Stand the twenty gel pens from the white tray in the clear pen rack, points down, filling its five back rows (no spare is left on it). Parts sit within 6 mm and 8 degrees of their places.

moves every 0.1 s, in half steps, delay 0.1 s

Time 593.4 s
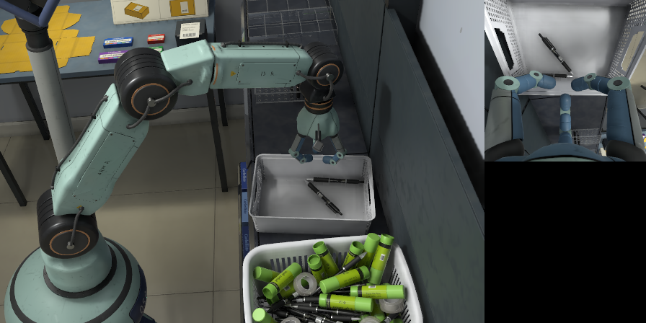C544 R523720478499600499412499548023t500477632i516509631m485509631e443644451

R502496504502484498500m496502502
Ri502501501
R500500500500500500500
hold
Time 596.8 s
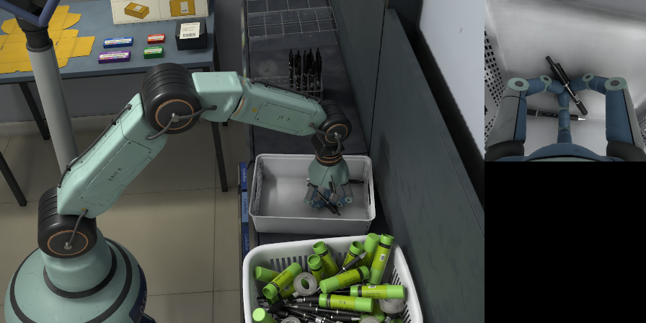C544 R530752470500600500412500548007t500489630i514508632m492502629e454652449

R500498500
R500494500
R500480500
R500462500
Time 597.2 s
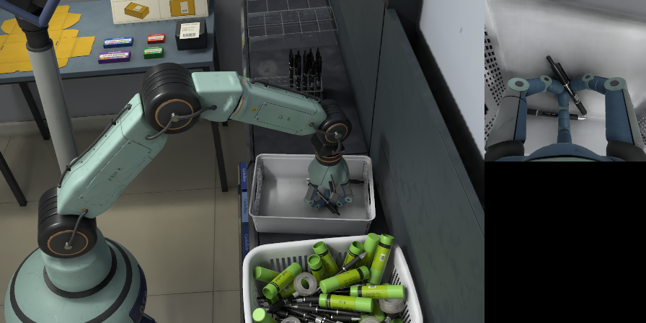C544 R530751470500600500412500548007t500489630i514508633m492501630e453652449

R500442500
R500424500
R500416500
R500418500500502500500
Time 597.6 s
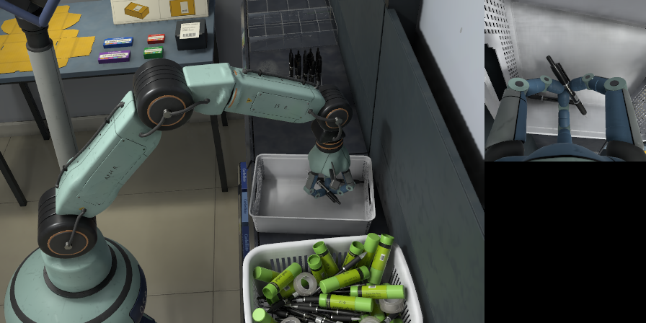C544 R530737470501600500412500548007t500489630i514508633m492501630e449647448

R500434500
R500454500
R500476500
R500490500
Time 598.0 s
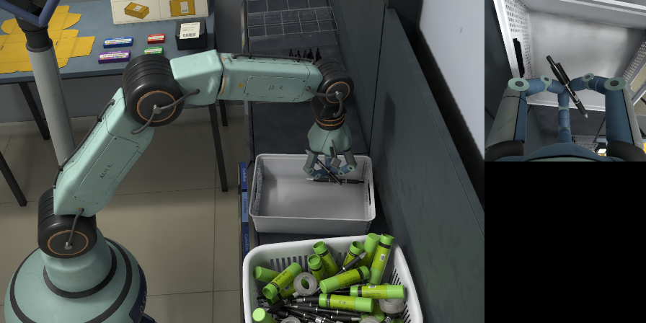C544 R529724470501600500412500548007t500489630i514508633m492501630e447646448

hold
hold
hold
R497498514492496497500
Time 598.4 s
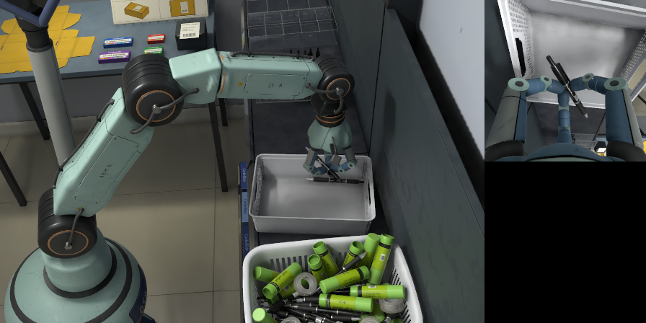C544 R529723470500600500412500548007t500489630i514508633m492501630e447646448

R493494531483490494500
R486490557469484485500
R480486576458478475500
R474478596449470466500
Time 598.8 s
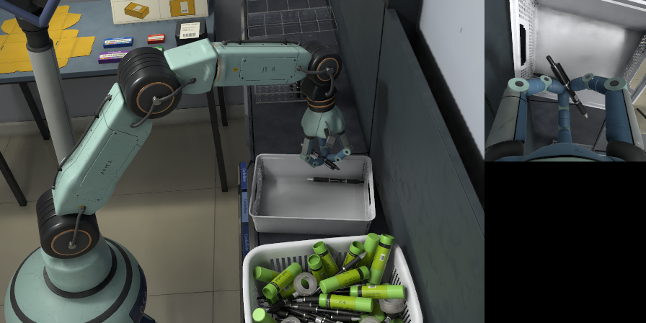C544 R527722480512597479409519536007t500489630i514508633m492501630e443644456

R470476607446464458500
R470478613449460450500
R472480612455456447500
R472482612462452446500
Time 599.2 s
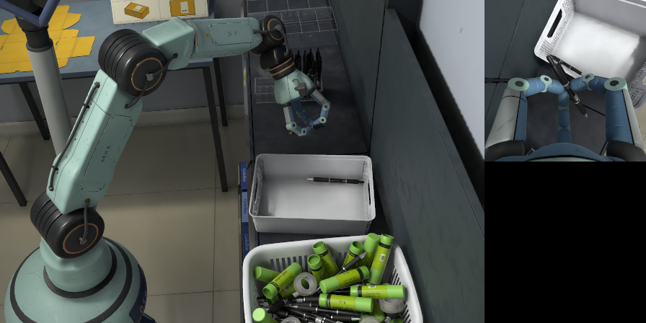C544 R522716503552573455418556496007t500489630i514508633m492501630e433644471

R472486612466450444500
R474490610474446445500
R474494610479442448500m506501497
R474496612487438450500
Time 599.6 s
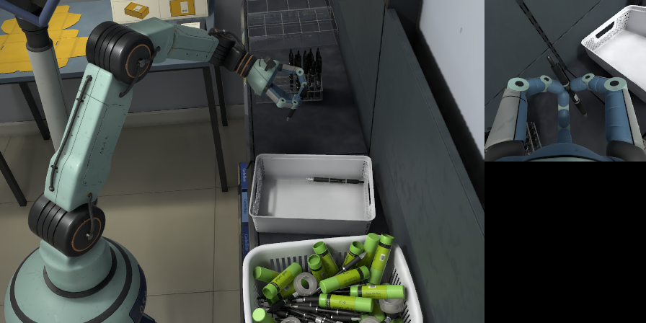C544 R518712527590535472456578455007t500489630i514508633m492501629e426645480

R474500614493434455500
R473506618498432460500
R473512618504430464500
R472516608507434475500
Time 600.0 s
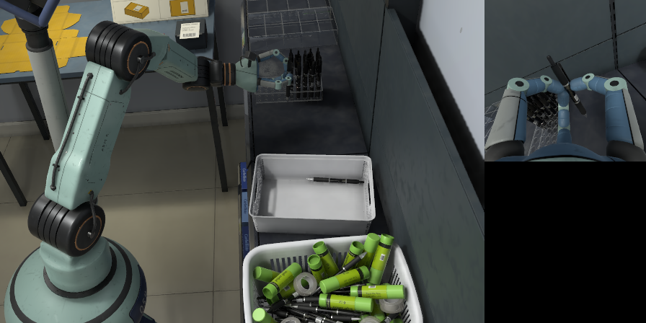C544 R512712554598504519507583445007t500489630i514508633m492501629e426649486

R474518590506442483500
R484514561505458488500
R492510537505474492500
R498504516502486496500
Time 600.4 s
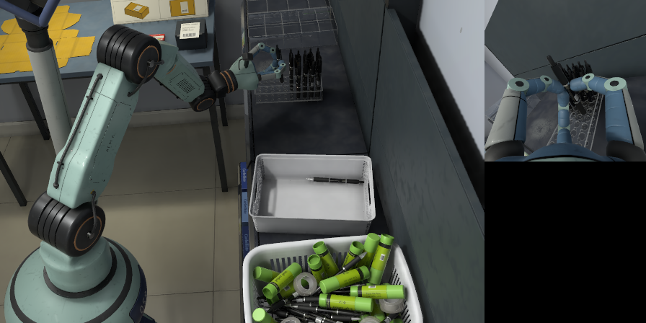C544 R507715571587494549532583454007t500489630i514509633m492501629e429653489

hold
hold
hold
R502500500
